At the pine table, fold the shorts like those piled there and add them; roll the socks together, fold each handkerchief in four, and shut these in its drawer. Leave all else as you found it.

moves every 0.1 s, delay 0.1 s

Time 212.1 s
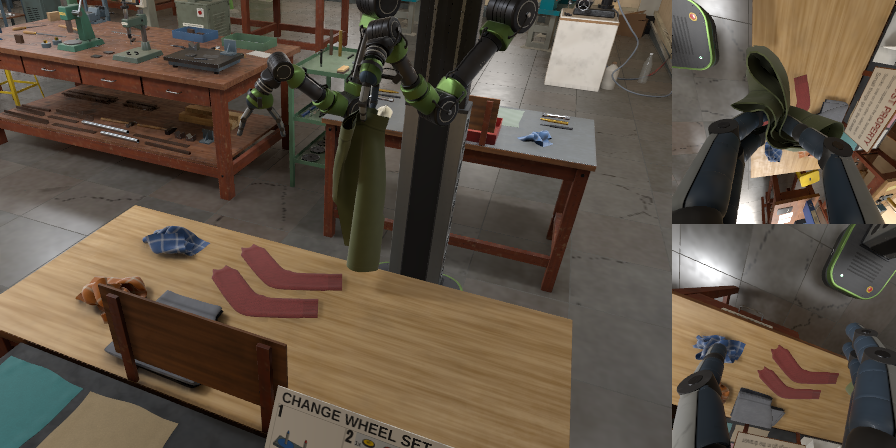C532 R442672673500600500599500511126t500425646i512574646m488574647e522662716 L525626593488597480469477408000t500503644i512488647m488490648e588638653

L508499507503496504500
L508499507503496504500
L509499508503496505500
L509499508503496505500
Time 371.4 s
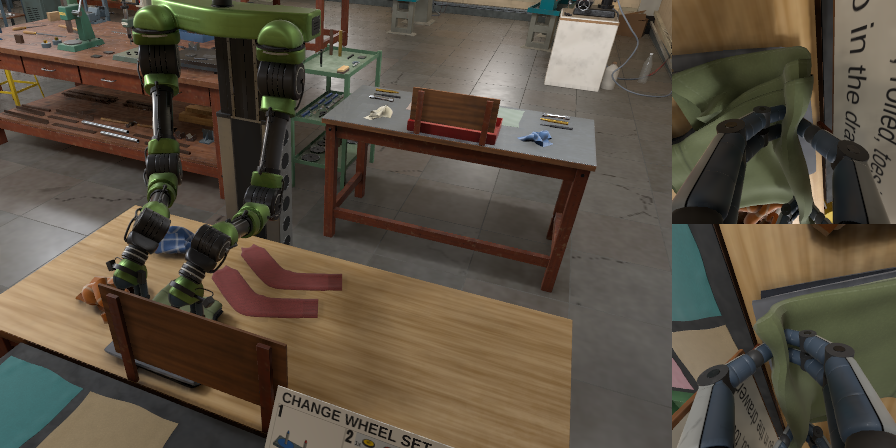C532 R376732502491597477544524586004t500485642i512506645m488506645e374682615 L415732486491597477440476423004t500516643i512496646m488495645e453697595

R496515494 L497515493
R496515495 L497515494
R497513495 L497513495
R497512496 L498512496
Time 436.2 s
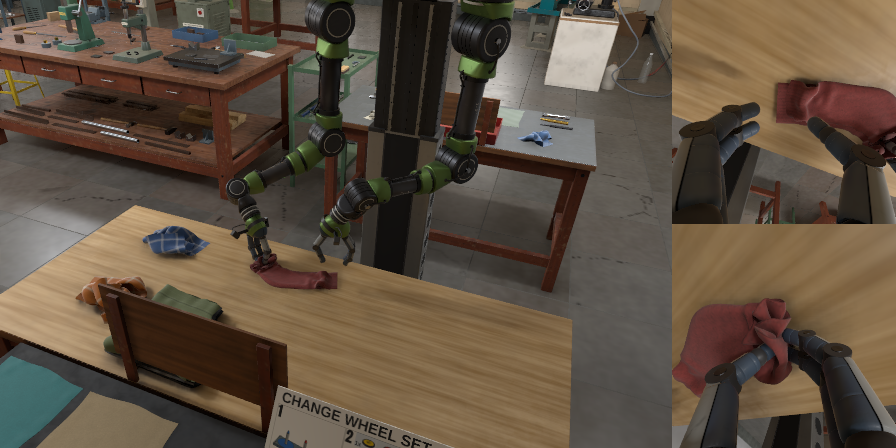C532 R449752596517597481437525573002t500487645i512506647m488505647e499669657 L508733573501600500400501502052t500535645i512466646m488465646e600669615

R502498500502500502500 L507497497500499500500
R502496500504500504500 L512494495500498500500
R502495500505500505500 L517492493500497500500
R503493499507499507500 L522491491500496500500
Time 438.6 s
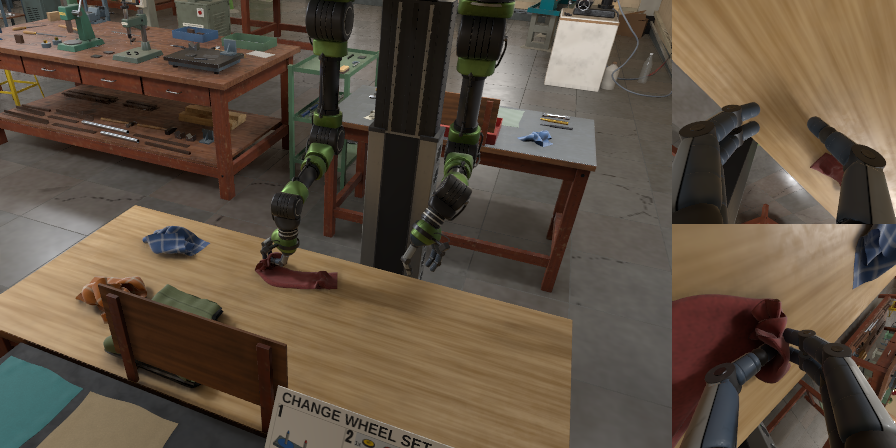C532 R456745590449576540440435547001t500488644i512506647m488505647e499669656 L571715540499600500413499450052t500535645i512466646m488465646e606668632

R508504495508497510500 L531496485499490499500
R507503495506497509500 L527497487500491499500
R506503496505497507500 L522498489500492499500
R505503497504498506500 L517499492500494499500
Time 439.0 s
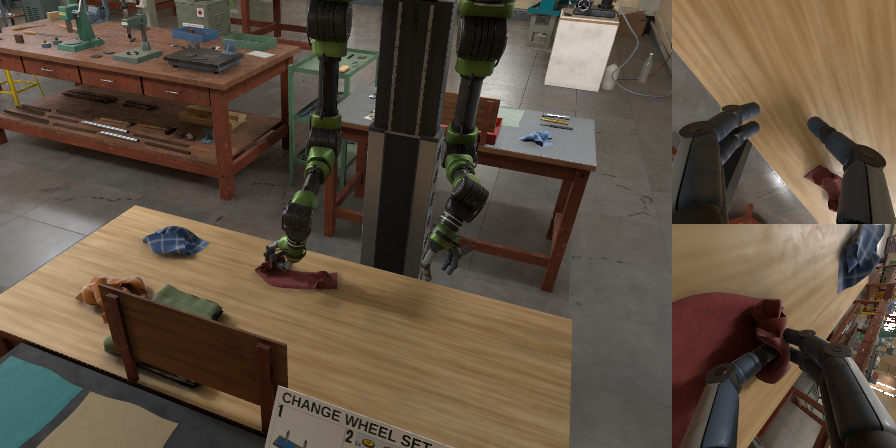C532 R459746588439566544447425539000t500488644i512506647m488506647e498669651 L581715534500600500420500440052t500535645i512466646m488465646e604668630

R504502498503498504500 L513499495
L507499498500498500500
hold
R500500501
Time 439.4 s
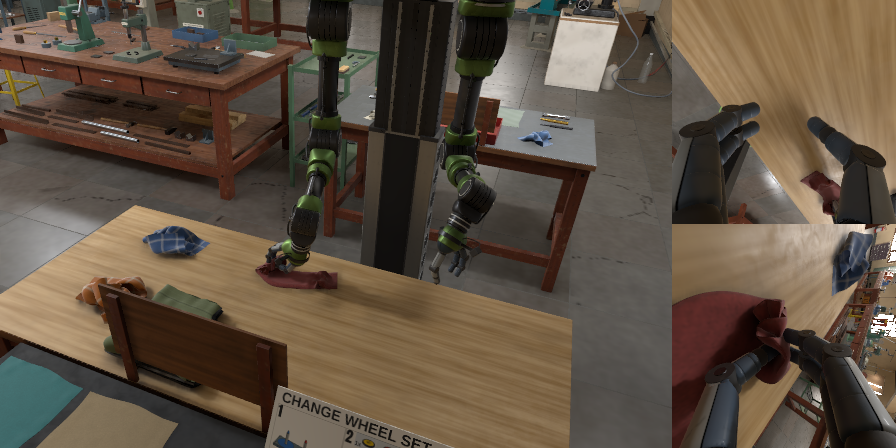C532 R460747587436563545449422536000t500488644i512506647m488506647e498669649 L584714533500600500422500438052t500535645i512466646m488465646e603668629

hold
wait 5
R501498500500500501500t500523488i500481489m500481489
R502497499t500506496i500498496m500499496
R502496499t500485501i500519499m500520499
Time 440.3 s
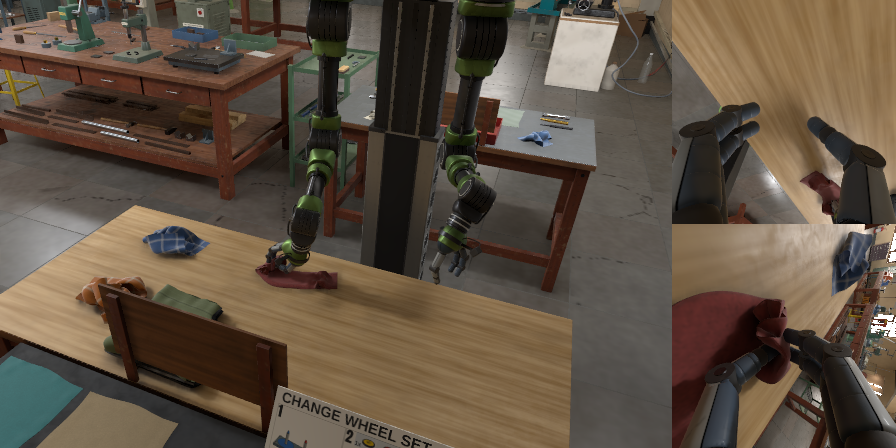C532 R460746587436562545449422536001t500489644i512508647m488507647e498669649 L584714533500600500422500438052t500535645i512466646m488465646e603668629

R502495499t500477502i500522500m500525500 L500500501
R502495499t500475502i500527500m500527500
R503495499t500486501i500515500m500515500
R503495499499500499500t500496500i500507500m500506500
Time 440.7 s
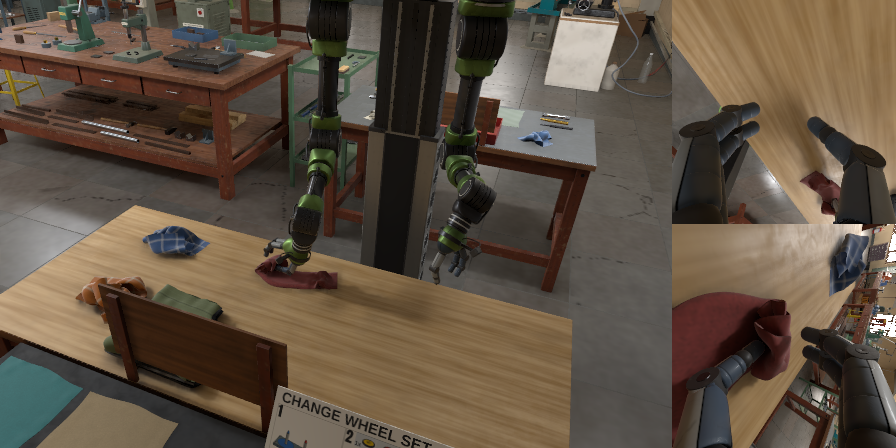C532 R460745586436562545449422536050t500465645i512533646m488533646e499669649 L584715533500600500422500438052t500535645i512466646m488465646e603668629

R503494498499500497500i500501500
R504492497497500495500m500499500
R505489496496500494500t500501500i500499500m500499500
R506487496494500492500
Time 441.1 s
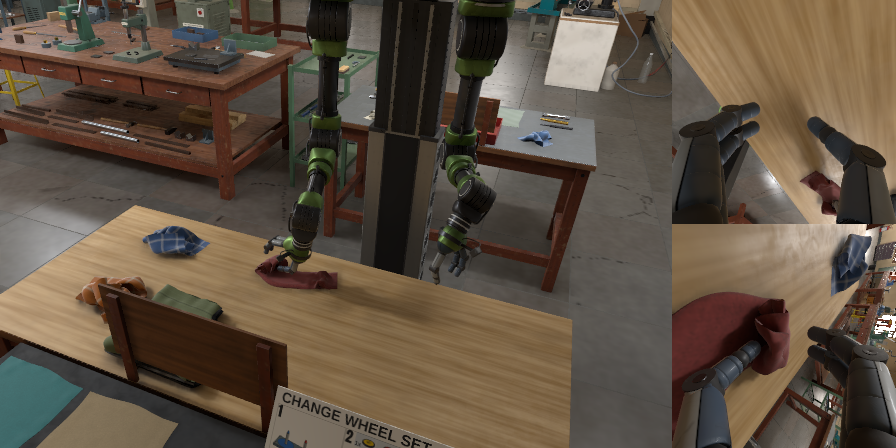C532 R462742585439566543446425538051t500465645i512534646m488533646e499669650 L584715533500600500422500438052t500535645i512466646m488465646e603668629

R505485496493500489500 L500499501
R503486498491500487500
R501488500490500486500
R499491502490501486500
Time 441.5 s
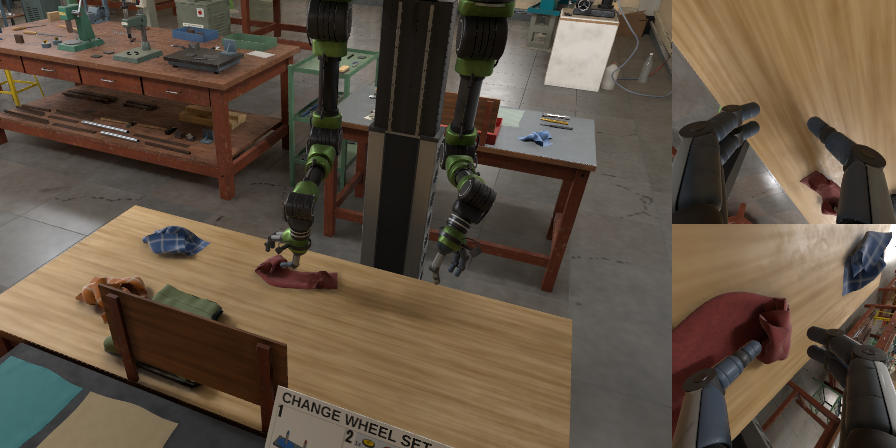C532 R463738583449579536436438545050t500466645i512533646m488533646e499669655 L584715533500600500422500438052t500535645i512466646m488465646e603668629

R497492503490501486500
R496493504490500485500
R495494506490500485500
R493495507490500486500
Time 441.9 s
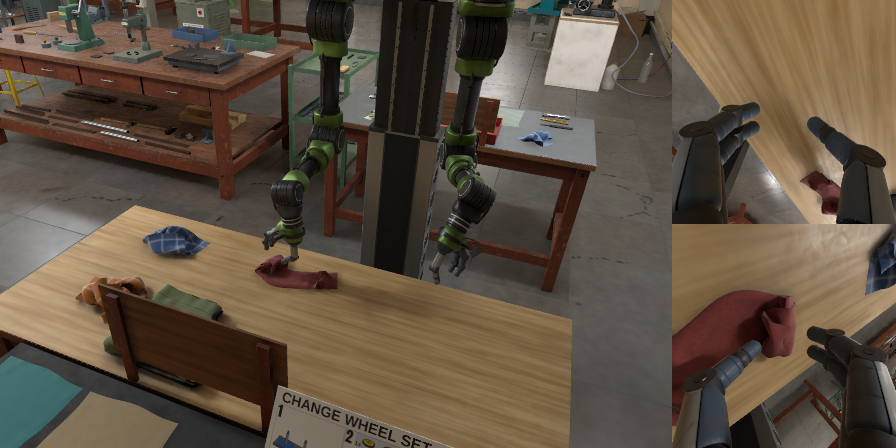C532 R463736584465590525427457552050t500466645i512533646m488533646e501669659 L584714533500600500422500438052t500535645i512466646m488465646e603668629

R491495509490500486500
R489496510490500486500
R487497512490500486500
R487498513492500488500
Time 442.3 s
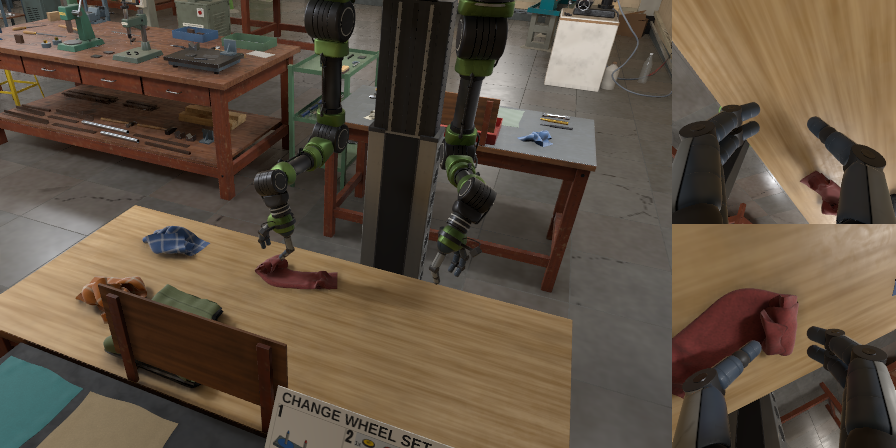C532 R459735587481597514421476556050t500466645i512533646m488533646e503669662 L584714533500600500422500438052t500535645i512466646m488465646e603668629

R487498512493500490500
R490499509495500492500
R493499507496500495500
hold
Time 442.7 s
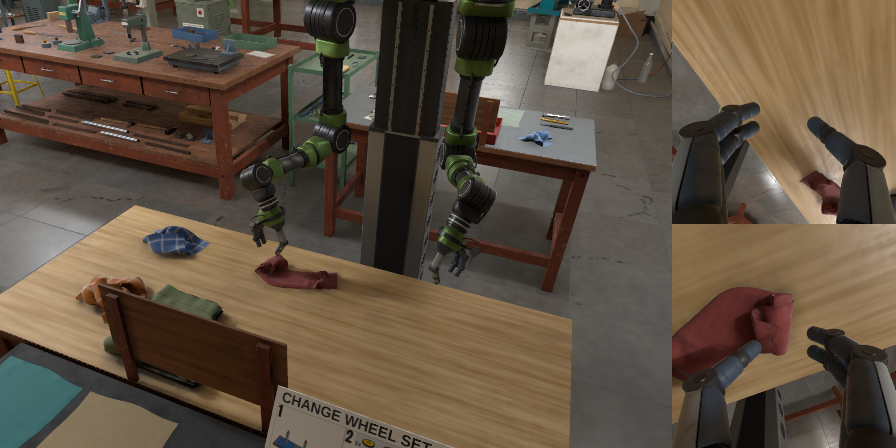C532 R456735590491599506419489558050t500466645i512533646m488533646e504669661 L584714533500600500422500438052t500535645i512466646m488465646e603668629

hold
hold
R499500501499501498500t500504500i500496500m500496500
R498501501498502496500t500505500i500495500m500495500
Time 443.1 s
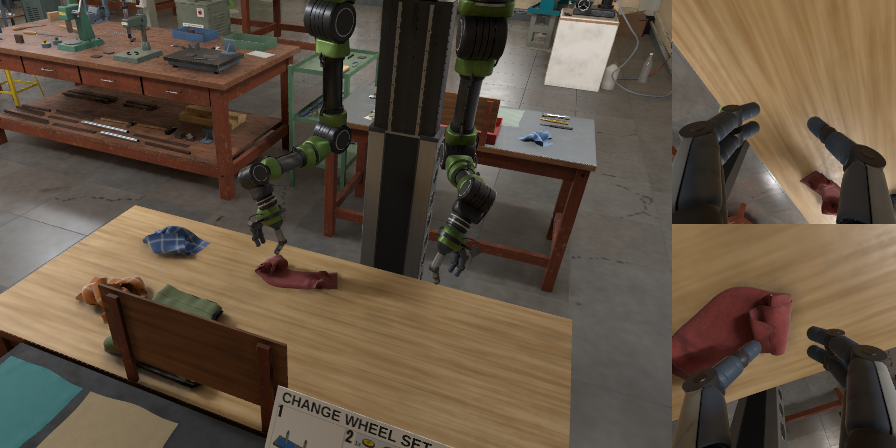C532 R456735591492600505419491558049t500466645i512532646m488533646e504669661 L584714533500600500422500438052t500535645i512466646m488465646e603668629

R497504502496503494500t500505500i500495500m500495500
R497508502494504492500
R497513502492505491500t500510498i500492499m500492499
R498516502492505491500t500503500i500497500m500497500
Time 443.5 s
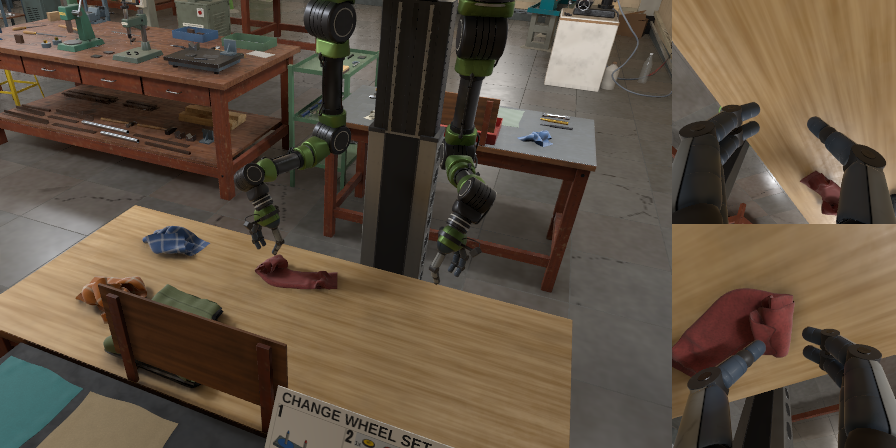C532 R455737591501600499421502562037t500473645i512527646m488527646e503669660 L584714533500600500422500438052t500535645i512466646m488465646e603668629

R498518502493505491500t500499500i500501500m500501500
R499519502494505492500
R499520501496503495500
R500520501m500501500
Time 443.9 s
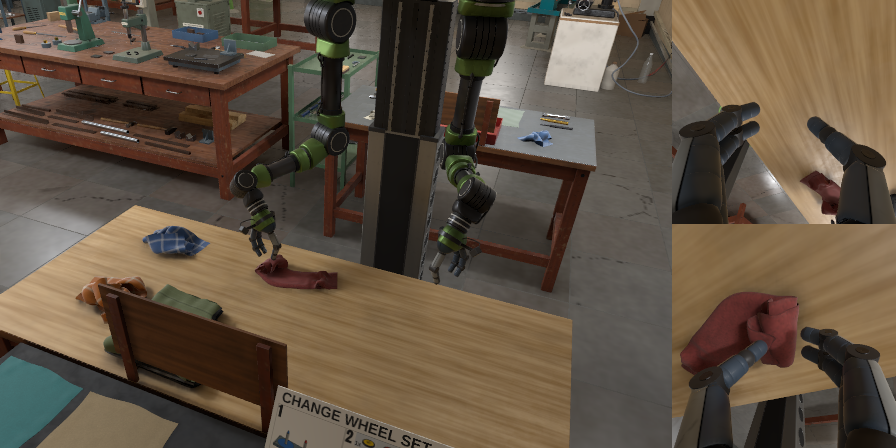C532 R454744591510599491426514565038t500472645i512527646m488527646e502669658 L584714533500600500422500438052t500535645i512466646m488465646e603668629

R501520501
R501518501
R500514501
R500510501
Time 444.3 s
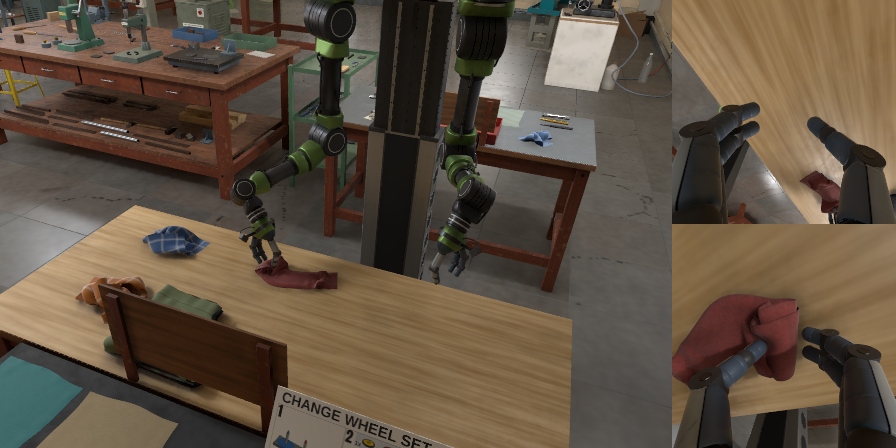C532 R454750591511599491426514565039t500472645i512528646m488527646e500669657 L584714533500600500422500438052t500535645i512466646m488465646e603668629

R500506501
hold
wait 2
R502500500499500499500t500503500i500496500m500496500
R503500499t500504500
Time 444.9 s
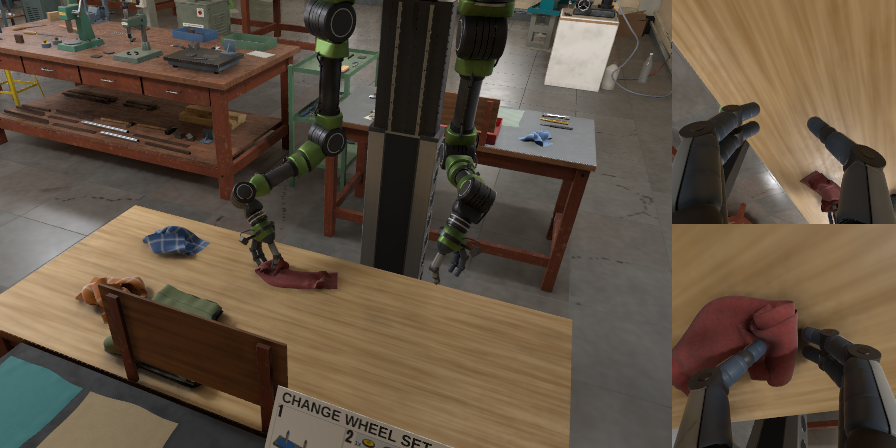C532 R454752591511599490426514565039t500472645i512528646m488527646e500669657 L584714533500600500422500438052t500535645i512466646m488465646e603668629

R503500499499500499500i500496500m500496500
R503500499499500499500t500504500i500496500m500496500
R503501499499500499500t500504500i500496500m500496500
R503501498499500499500i500496500m500496500
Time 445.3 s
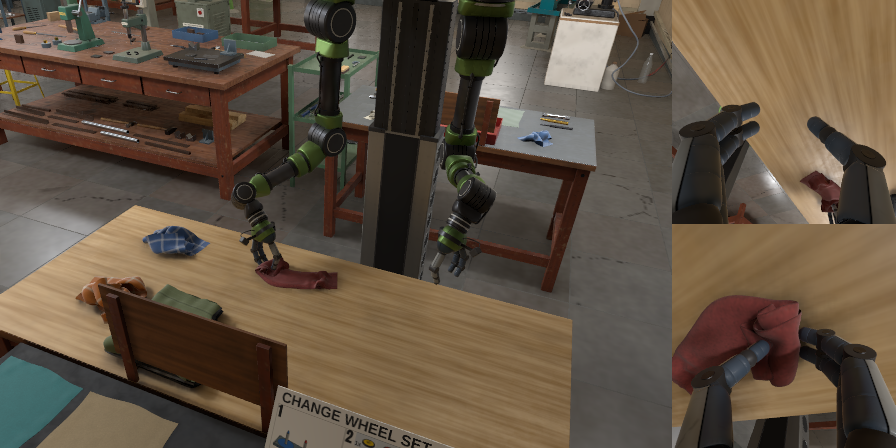C532 R455752590512599489426516565029t500476645i512523646m488523646e499669657 L584714533500600500422500438052t500535645i512466646m488465646e603668629

R503500498498500498500t500504500i500496500m500496500
R503500498498500498500i500496500m500496500
R503500499498500498500t500503500i500495500m500495500
R503501499498500497500t500503501i500495500m500495500
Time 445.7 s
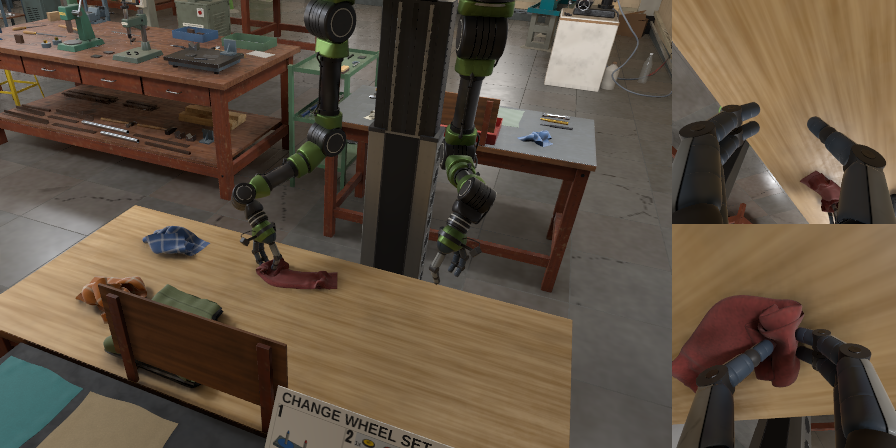C532 R456752589514598487426519565022t500480645i512519647m488519647e499669656 L584714533500600500422500438052t500535645i512466646m488465646e603668629

R503501499497500497500t500503501i500495500m500495500
R503501499497500496500t500504500i500495500m500495500
Rt500505500i500494500m500495500
Rt500506500i500494500m500494500
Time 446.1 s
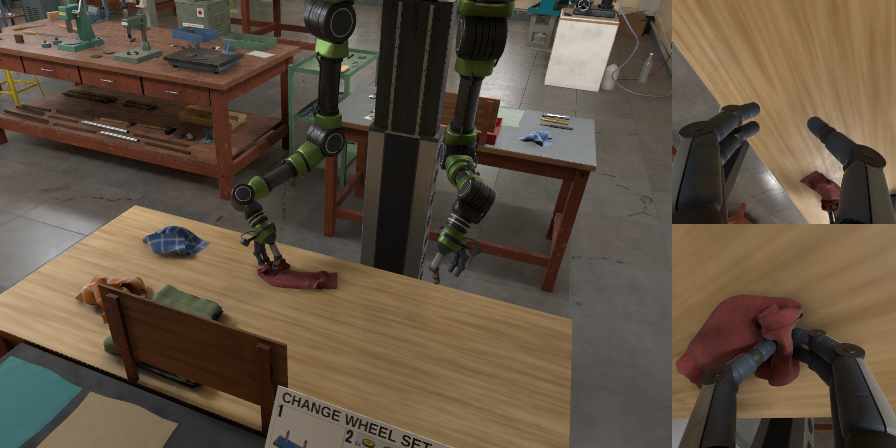C532 R457752589518597484427524564015t500483646i512515647m488515647e498669656 L584714533500600500422500438052t500535645i512466646m488465646e603668629

R501500500i500493500m500494500
R501500500499500500500t500501499i500493499m500493499
Rt500500499i500491499m500492499
Ri500491498m500492499
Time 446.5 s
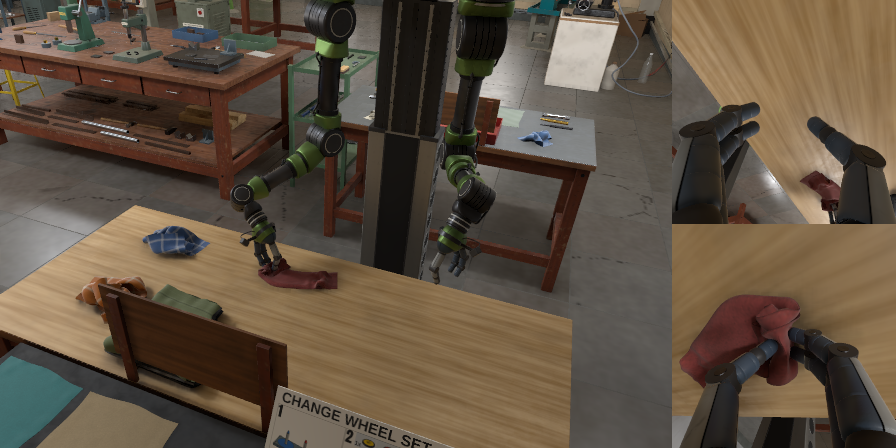C532 R457752588519597483427525564011t500483646i512511648m488511648e498669656 L584714533500600500422500438052t500535645i512466646m488465646e603668629

Ri500492498m500493499
Ri500491499m500492499
Rt500508497i500493497m500494497
Rt500520492i500485493m500486493
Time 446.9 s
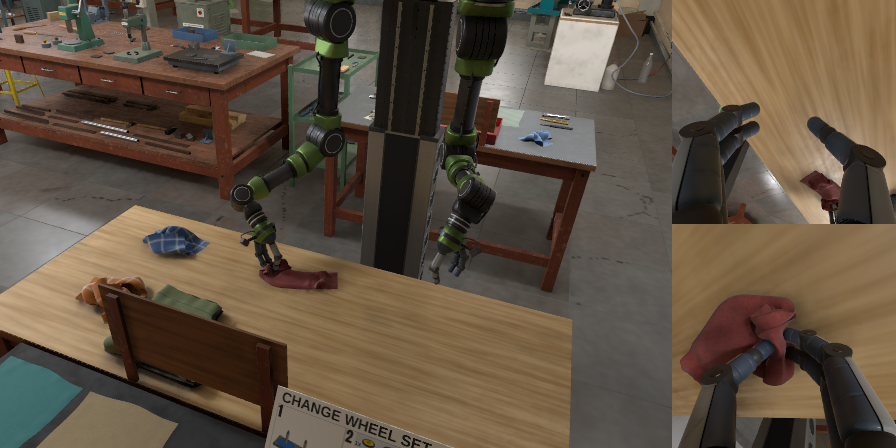C532 R457752588519597483427526564009t500480647i512507648m488506648e498669656 L584714533500600500422500438052t500535645i512466646m488465646e603668629

Rt500530485i500477487m500478487
Rt500532483i500476486m500477487
hold
hold
